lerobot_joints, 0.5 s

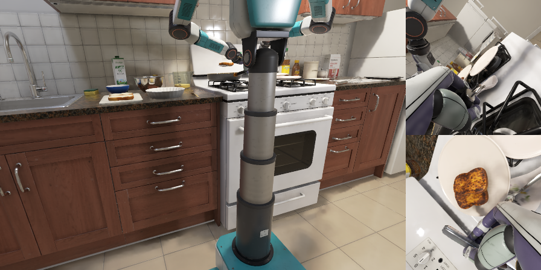R joints 49 54 -53 78 29 -43 -147, 702 -447 1134, 100 -7 2, 0 -23 -97, 5, tips 14 37 122, 19 56 121, 6 57 123, -12 58 120, -27 63 107. L joints 66 7 -101 79 37 -14 26, 474 -244 1002, 22 -36 -91, -21 89 -40, 0, tips 15 -48 119, 21 -61 121, 4 -56 121, -12 -65 119, -27 -74 108. Torso joints 591. Camera -666 468 1075, 89 -31 -32, -34 -94 -3
{"right_j1.pos": 48.9, "right_j2.pos": 53.9, "right_j3.pos": -52.6, "right_j4.pos": 78.3, "right_j5.pos": 28.6, "right_j6.pos": -43.0, "right_j7.pos": -147.2, "right_grip.pos": 5, "right_thumb_x.pos": 14.0, "right_thumb_y.pos": 36.8, "right_thumb_z.pos": 122.4, "right_index_x.pos": 19.2, "right_index_y.pos": 56.2, "right_index_z.pos": 121.3, "right_middle_x.pos": 5.5, "right_middle_y.pos": 57.2, "right_middle_z.pos": 123.1, "right_ring_x.pos": -11.9, "right_ring_y.pos": 58.1, "right_ring_z.pos": 119.7, "right_little_x.pos": -27.3, "right_little_y.pos": 63.0, "right_little_z.pos": 107.1, "left_j1.pos": 66.0, "left_j2.pos": 7.2, "left_j3.pos": -101.1, "left_j4.pos": 79.2, "left_j5.pos": 36.6, "left_j6.pos": -13.6, "left_j7.pos": 26.2, "left_grip.pos": 0, "left_thumb_x.pos": 15.4, "left_thumb_y.pos": -48.0, "left_thumb_z.pos": 119.3, "left_index_x.pos": 20.6, "left_index_y.pos": -61.2, "left_index_z.pos": 121.2, "left_middle_x.pos": 3.9, "left_middle_y.pos": -55.8, "left_middle_z.pos": 121.1, "left_ring_x.pos": -12.3, "left_ring_y.pos": -65.2, "left_ring_z.pos": 118.8, "left_little_x.pos": -27.2, "left_little_y.pos": -74.5, "left_little_z.pos": 107.6, "t1.pos": 591.2}

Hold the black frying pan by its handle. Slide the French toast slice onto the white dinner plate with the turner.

{"right_j1.pos": 46.4, "right_j2.pos": 63.6, "right_j3.pos": -51.5, "right_j4.pos": 82.5, "right_j5.pos": 31.5, "right_j6.pos": -41.5, "right_j7.pos": -146.6, "right_grip.pos": 0, "right_thumb_x.pos": 25.0, "right_thumb_y.pos": 77.8, "right_thumb_z.pos": 96.4, "right_index_x.pos": 19.8, "right_index_y.pos": 36.0, "right_index_z.pos": 112.8, "right_middle_x.pos": 4.9, "right_middle_y.pos": 41.0, "right_middle_z.pos": 115.0, "right_ring_x.pos": -11.0, "right_ring_y.pos": 47.8, "right_ring_z.pos": 115.7, "right_little_x.pos": -27.3, "right_little_y.pos": 63.1, "right_little_z.pos": 107.1, "left_j1.pos": 66.1, "left_j2.pos": 7.2, "left_j3.pos": -101.0, "left_j4.pos": 79.4, "left_j5.pos": 36.6, "left_j6.pos": -13.8, "left_j7.pos": 26.3, "left_grip.pos": 0, "left_thumb_x.pos": 15.5, "left_thumb_y.pos": -51.2, "left_thumb_z.pos": 118.0, "left_index_x.pos": 20.5, "left_index_y.pos": -60.4, "left_index_z.pos": 121.0, "left_middle_x.pos": 4.6, "left_middle_y.pos": -54.2, "left_middle_z.pos": 120.1, "left_ring_x.pos": -12.2, "left_ring_y.pos": -64.9, "left_ring_z.pos": 118.9, "left_little_x.pos": -27.1, "left_little_y.pos": -74.7, "left_little_z.pos": 108.0, "t1.pos": 591.3}
